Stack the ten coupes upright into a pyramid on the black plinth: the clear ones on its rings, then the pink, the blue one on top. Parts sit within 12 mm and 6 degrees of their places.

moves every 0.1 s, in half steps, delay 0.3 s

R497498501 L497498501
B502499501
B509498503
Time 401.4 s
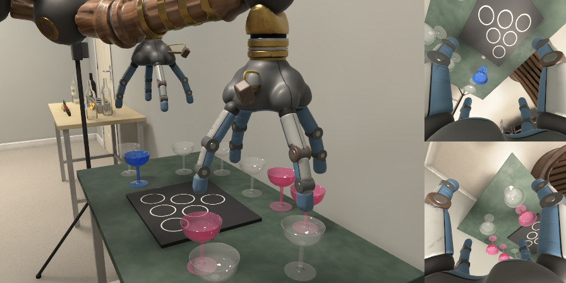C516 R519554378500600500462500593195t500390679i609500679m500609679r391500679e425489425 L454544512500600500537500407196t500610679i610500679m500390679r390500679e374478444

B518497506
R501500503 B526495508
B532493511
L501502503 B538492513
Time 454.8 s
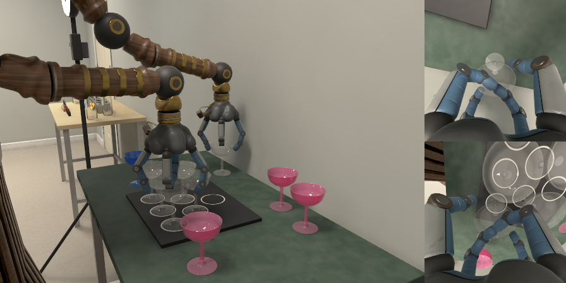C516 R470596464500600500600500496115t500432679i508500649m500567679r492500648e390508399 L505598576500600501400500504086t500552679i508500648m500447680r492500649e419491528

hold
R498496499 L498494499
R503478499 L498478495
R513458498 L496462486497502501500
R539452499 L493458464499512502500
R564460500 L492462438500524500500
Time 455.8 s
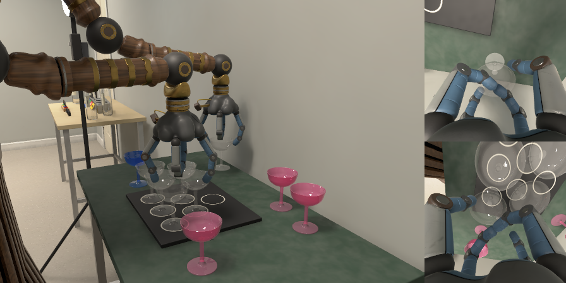C516 R481586464500600500600500496115t500432679i508500649m500567679r492500648e399510403 L504590566500600500401500516084t500550679i508500648m500446680r492500649e411497521

R604494499 L488498412497532501500
R604496499 L488498412500532500500
R604496499 L488496412500534500500e480508475
R603496501 L487498414497534501500
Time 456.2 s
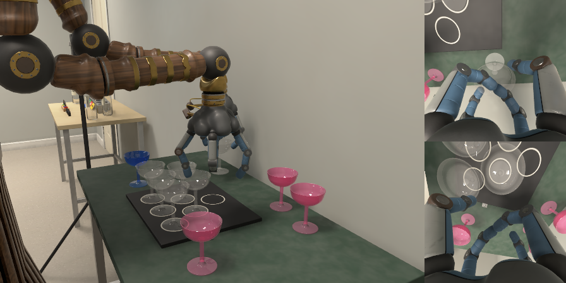C516 R504584464500600500600500496115t500432679i508500649m500567679r492500648e418511410 L502588548500600500408500540084t500550679i508500648m500446680r492500649e403501515

R603496501 L488498415497532501500
R606498500 L488500415500532500500
R606498500 L489498418500532500500
R601500500 L490498425497528501500
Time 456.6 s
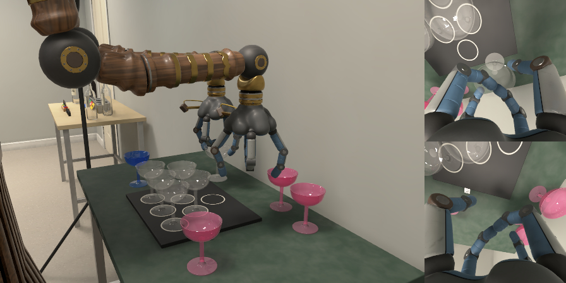C516 R524584464499600500600501496115t500432679i508500649m500567679r492500648e433509415 L500588531500600500419500559084t500550679i508500648m500446680r492500649e398503511

R591506501 L492498438497522501500
R578514500 L492498454500518500500
R553524500 L493498475500510500500
R527530501 L495498493
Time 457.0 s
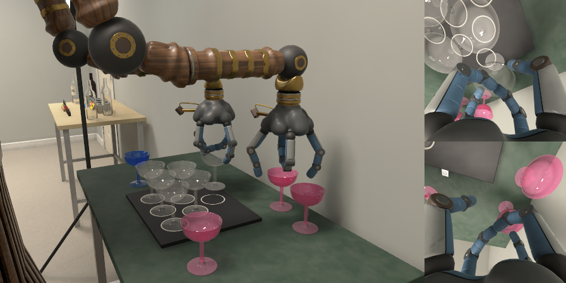C516 R551585464499600500600501496115t500432679i508500649m500567679r492500648e459500422 L498588511500600500437500578084t500550679i508500648m500446680r492500649e394505508

R508520502
R499504502 L497498501498500499500
hold
hold
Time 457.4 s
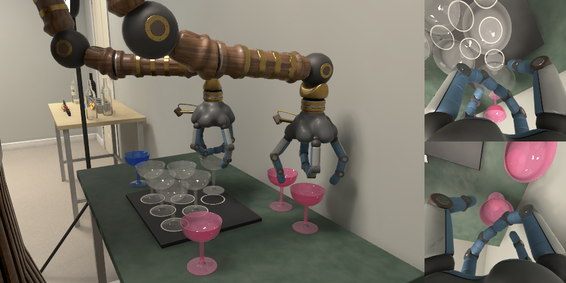C516 R561591464499600500600501496115t500432679i508500649m500567679r492500648e468495424 L498588507500600501442499581084t500550679i508500648m500446680r492500649e393505507

hold
hold
R496498502 L498498503
hold
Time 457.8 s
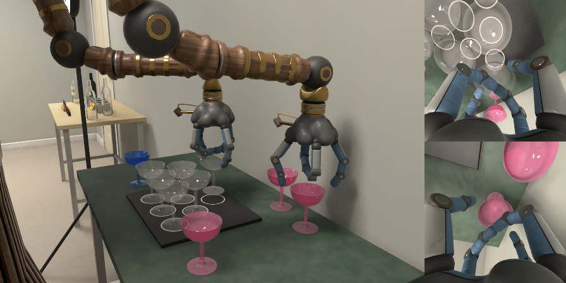C516 R561591464500600500600500496115t500432679i508500649m500567679r492500648e467496424 L498588506500600500442500581084t500550679i508500648m500446680r492500649e393505507

hold
hold
R497518501 L496512502
R497536501 L497526505
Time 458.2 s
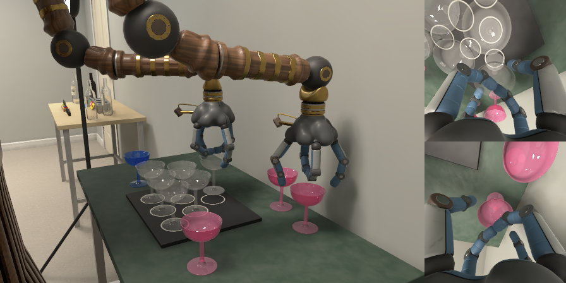C516 R561591465500600500600500496115t500432679i508500649m500567679r492500648e467496424 L498588507500600500442500581084t500550679i508500648m500446680r492500649e393505507

R496536500 L498532503
R497522501 L499526502
R497508501 L497516501
L495508502
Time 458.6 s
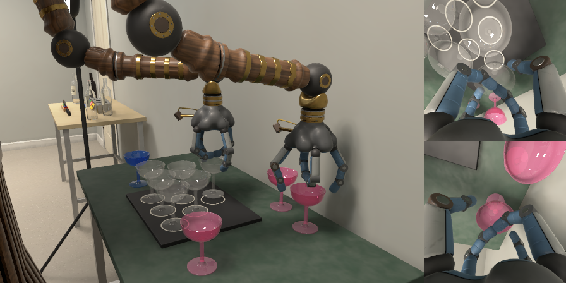C516 R561596465500600500600500496115t500432679i508500649m500567679r492500648e469495425 L498592507500600500442500581084t500550679i508500648m500446680r492500649e394505507

hold
hold
hold
hold
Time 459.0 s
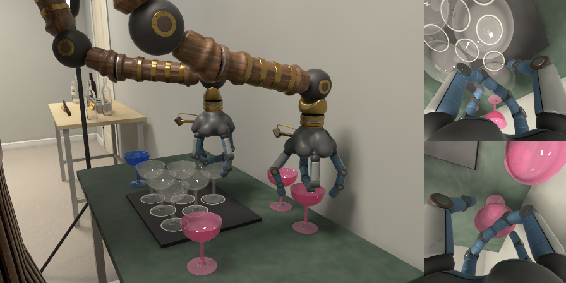C516 R561598465500600500600500496115t500432679i508500649m500567679r492500648e470494425 L498596507500600500442500581084t500550679i508500648m501446680r492500649e395504508

Lt500515500m500489500
Lt500517500m500489501
Lt500518500m500487501
Lt500512500m500490499
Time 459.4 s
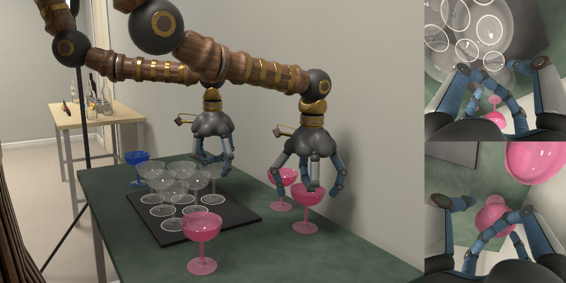C516 R561599465500600500600500496115t500432679i508500649m500567679r492500648e470494425 L498596507500600500442500581087t500552679i508500648m500445680r492500649e395504508

Lt500503500m500496499
Lt500498500
hold
Lt500498500
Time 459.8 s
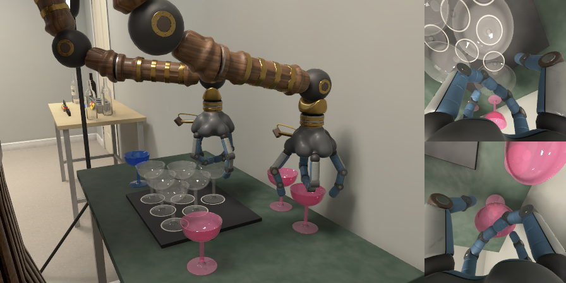C516 R561598465500600500600500496115t500432679i508500649m500567679r492500648e470494425 L497596507500600500442500581119t500571679i508500648m500432680r492500649e395504508

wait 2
Rt500516500m500489500
hold
Rt500514500m500490500
Rm500490500
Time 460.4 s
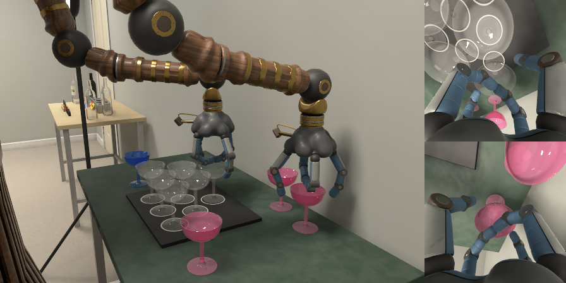C516 R561598465500600500600500496115t500432679i508500649m500567679r492500648e470494425 L498596507500600500442500581116t500568679i508500648m500432679r492500649e395504508

Rt500502500
Rt500502500m500490499
Rt500504499m499488498
Rt500507499m499487497
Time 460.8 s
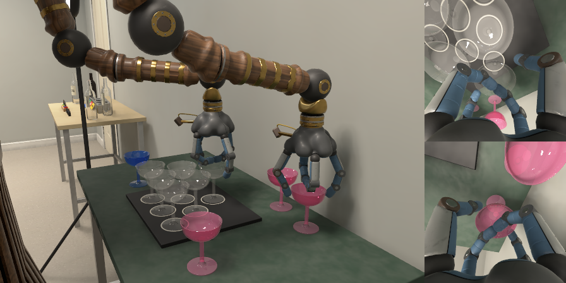C516 R561598465500600500600500496087t500449679i508500649m500555680r492500648e470494425 L498596507500600500442500581116t500568679i508500648m500432679r492500649e395504508

Rt500510498m499486496
Rt500512497
Rt500514495
hold
R497494501 L497496501
R492476502 L496478502
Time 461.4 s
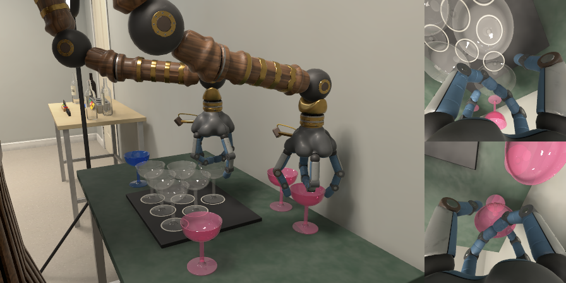C516 R561598465500600500600500496084t500449679i508500649m500552679r492500648e470494425 L498596507500600500442500581116t500568679i508500648m500432679r492500649e395504508

R486454504 L492458507
R472438509 L479444520
R454428516 L465444538
R437426522 L447456557
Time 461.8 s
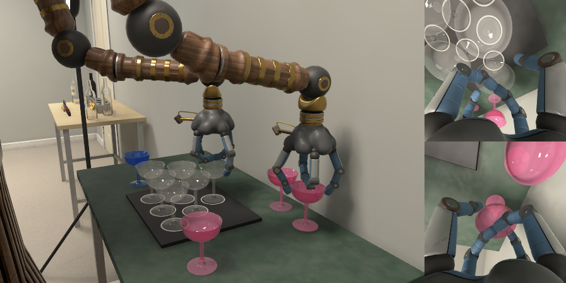C516 R561595465500600500600500496084t500451678i508500649m500554680r492500648e468495425 L498593508500600500442500581116t500568679i508500648m500432679r492500649e394505508

R425430527 L437470570
R416438531 L433482577
R412444533 L432490579
R408452533 L431494578
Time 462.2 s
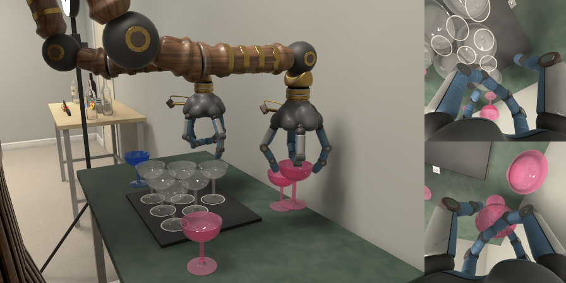C516 R550580468501600500600499496084t500451678i508500649m500554680r492500648e458501422 L489582517501600500442500581116t500568679i508500648m500432679r492500649e386507510

R405456534 L432496576
R403462533 L432496576
R402468534 L432496576
R400476535 L432498576
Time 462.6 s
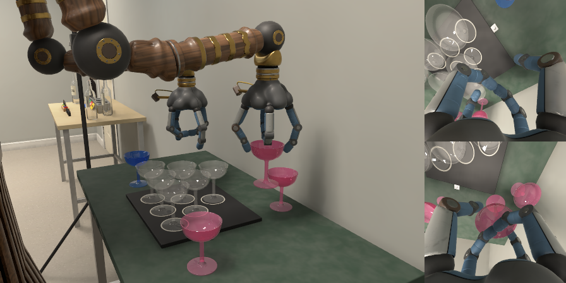C516 R531569475501600500600499496084t500451678i508500649m500554680r492500648e444506420 L475580534501600500442501581116t500568679i508500648m500432679r492500649e373510514

R399480537 L432498576
R400484535 L433498577
R400486535 L434500575
R398490534 L438500568502500501500
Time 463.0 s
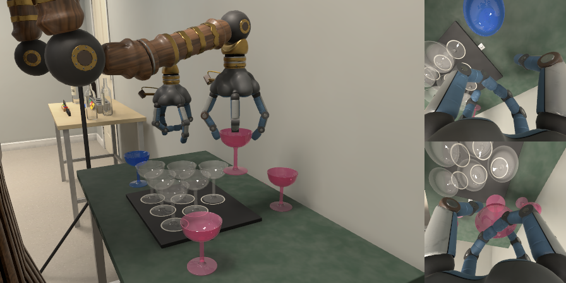C516 R510562483501600500600499496084t500451678i508500649m500554680r492500648e432509418 L460579551500600499442501581116t500568679i508500648m500432679r492500649e362511516

R398492534 L443500560
R401494533 L456498549
R401496533 L469498535e491500508
R407498530 L483498518
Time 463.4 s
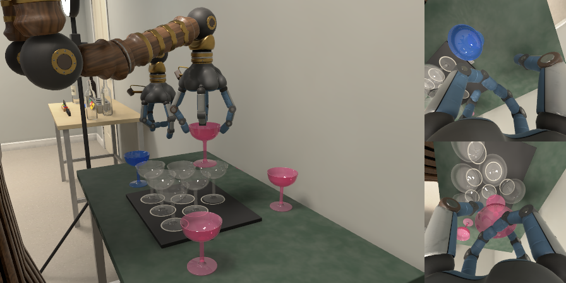C516 R486559492501600500600499496084t500451678i508500649m500554680r492500648e419510414 L445579568500600500442501582116t500568679i508500648m500432679r492500649e354511517

R418500527
R435500521
R453498515
R475498507
